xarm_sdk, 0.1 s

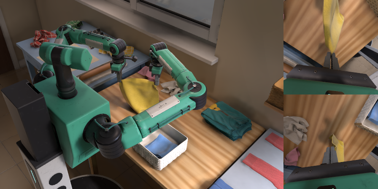R 591 -2 199, 0 0 -100, -84 -54 0, 3. L 457 166 199, 0 0 -100, -87 -50 0, 4. Base. Camera -336 -861 1114, 54 57 -62, 73 -69 0
right.set_servo_cartesian([591.2, -1.9, 199.0, 179.9, 0.0, -57.4])
right.set_gripper_position(21)
left.set_servo_cartesian([456.6, 166.2, 199.3, 179.9, -0.1, -60.3])
left.set_gripper_position(31)
base.move(0.0, 0.0, 0.0)

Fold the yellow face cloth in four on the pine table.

right.set_servo_cartesian([560.3, -11.9, 236.0, 179.6, 0.1, -64.9])
right.set_gripper_position(31)
left.set_servo_cartesian([451.7, 172.3, 235.6, 180.0, 0.1, -67.4])
left.set_gripper_position(0)
